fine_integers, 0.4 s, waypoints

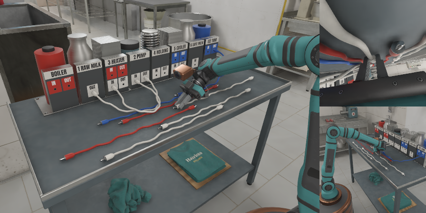R 604 327 15, -32 73 -60, -91 -40 0, 16. Camera -298 642 568, 84 -21 -51, -23 -97 2
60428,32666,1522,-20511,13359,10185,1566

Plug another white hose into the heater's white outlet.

60895,33400,4009,-20175,13726,10030,29
